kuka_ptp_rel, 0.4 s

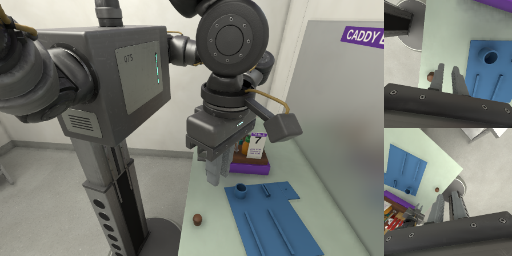R joints 133 36 -114 129 -71 29 26, 410 -241 1281, -1 0 -100, -42 -91 0, 18. L joints 85 3 -119 119 -66 -18 126, 340 69 973, -1 0 -100, 97 23 -1, 18. Torso joints 916. Base. Camera 440 -473 1507, -27 81 -51, 95 32 0

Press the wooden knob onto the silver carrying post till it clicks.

R: PTP_REL {A1 0.02, A2 0.08, A3 -0.02, A4 0.02, A5 -0.01, A6 0.00, A7 -0.06}
L: PTP_REL {A1 -8.73, A2 -11.51, A3 -0.65, A4 -17.28, A5 0.59, A6 -0.90, A7 -3.69}
